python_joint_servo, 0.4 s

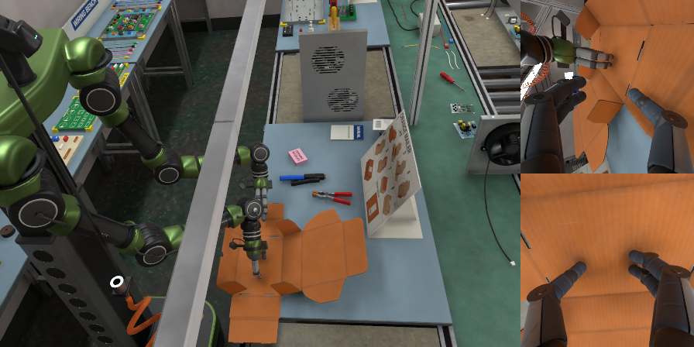R joints -37 25 60 -34 -105 -56, 516 29 20, 6 1 -100, -2 100 1, 60, tips 0 -39 146, 12 38 146, -12 38 147. L joints 23 12 76 27 -96 -105, 516 216 79, 10 -92 -37, -7 37 -93, 60, tips 0 39 146, 12 -38 147, -12 -38 146. Torso joints 713. Base. Camera 751 -872 1342, -15 71 -69, 99 10 -11
right.servo_j([-0.647, 0.429, 1.044, -0.596, -1.830, -0.969])
right.gripper.move(0.060)
right.move_thumb(0.000, -0.039, 0.146)
right.move_index(0.012, 0.038, 0.146)
right.move_middle(-0.012, 0.038, 0.147)
left.servo_j([0.396, 0.204, 1.325, 0.465, -1.681, -1.826])
left.gripper.move(0.060)
left.move_thumb(0.000, 0.039, 0.146)
left.move_index(0.012, -0.038, 0.147)
left.move_middle(-0.012, -0.038, 0.146)
torso.move(0.713)
base.move(0.000, 0.000, 0.000)

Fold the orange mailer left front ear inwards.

right.servo_j([-0.641, 0.424, 1.023, -0.582, -1.794, -0.957])
right.gripper.move(0.058)
right.move_thumb(0.000, -0.037, 0.146)
right.move_index(0.012, 0.040, 0.148)
left.servo_j([0.591, 0.007, 1.474, 0.453, -1.760, -2.015])
left.move_middle(-0.012, -0.038, 0.147)
torso.move(0.712)
